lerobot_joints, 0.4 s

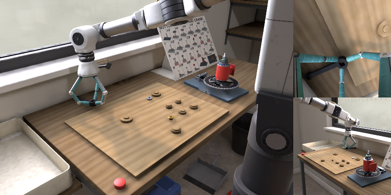R joints 66 19 -78 30 -102 77 77, 665 -189 12, -9 4 -99, -38 92 7, 27, tips 0 -18 166, 17 10 166, -19 10 168. Torso joints 499. Base. Camera 13 477 532, 46 -76 -46, -86 -52 0
{"j1.pos": 65.6, "j2.pos": 18.7, "j3.pos": -77.6, "j4.pos": 29.8, "j5.pos": -102.4, "j6.pos": 76.6, "j7.pos": 77.5, "grip.pos": 15, "thumb_x.pos": 0.0, "thumb_y.pos": -18.5, "thumb_z.pos": 166.1, "index_x.pos": 16.9, "index_y.pos": 10.3, "index_z.pos": 165.9, "middle_x.pos": -18.7, "middle_y.pos": 10.3, "middle_z.pos": 167.8, "t1.pos": 498.8, "forward.pos": 0.0, "left.pos": 0.0, "turn_left.pos": 0.0}

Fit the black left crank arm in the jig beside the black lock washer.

{"j1.pos": 67.0, "j2.pos": 34.2, "j3.pos": -78.0, "j4.pos": 54.5, "j5.pos": -101.9, "j6.pos": 81.1, "j7.pos": 86.1, "grip.pos": 7, "thumb_x.pos": 0.0, "thumb_y.pos": -5.5, "thumb_z.pos": 158.1, "index_x.pos": -0.1, "index_y.pos": 1.2, "index_z.pos": 156.9, "middle_x.pos": 1.3, "middle_y.pos": -0.7, "middle_z.pos": 155.8, "t1.pos": 498.9, "forward.pos": 0.1, "left.pos": 0.0, "turn_left.pos": 0.0}
